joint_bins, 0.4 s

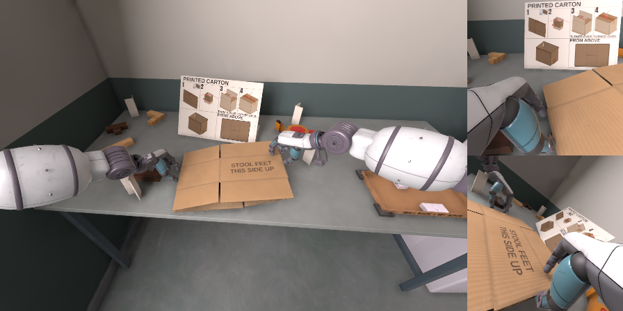R joints 84 65 -74 105 76 -27 -7, 753 -263 888, 26 15 -96, 69 66 29, 25, tips 19 26 153, 22 88 155, 8 54 93. L joints 106 53 -109 99 52 -24 81, 777 169 821, -2 -49 -87, -100 0 2, 24, tips 20 -26 153, 22 -88 155, 9 -54 92. Torso joints 457. Base. Head -7 43. Camera 210 -10 1420, 73 -9 -68, -12 -99 0

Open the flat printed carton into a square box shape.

128 128 128 128 128 128 128 14 129 128 128 128 128 128 128 128 128 128 128 128 128 128 128 128 53 128 128 128 128 128 128 128 128 128 128 128 128 128 128 128
